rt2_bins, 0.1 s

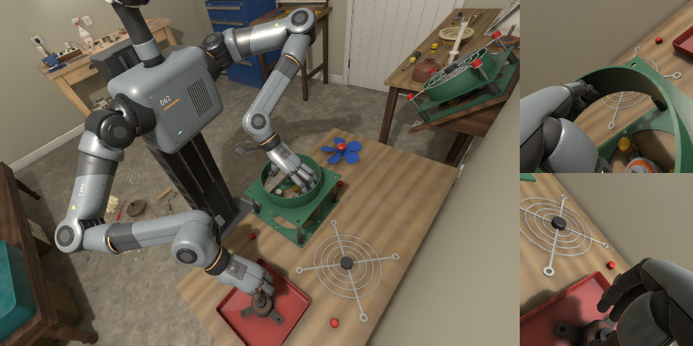R 536 -286 93, 0 -1 -100, 98 21 0, 31, tips 17 23 123, 26 71 125, 6 71 124, -13 40 66. L 466 8 142, 1 0 -100, -99 12 -1, 96, tips 18 27 113, 32 -130 107, 6 -131 108, -20 -128 106. Base. Camera 772 -376 731, -51 47 -72, 80 57 -20

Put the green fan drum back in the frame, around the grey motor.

0 128 128 128 128 128 128 172 128 128 128 128 128 128 128 128 128 128 128 128 127 129 126 128 129 127 0 128 128 128 128 128 128 128 128 128 128 128 128 128 128 128
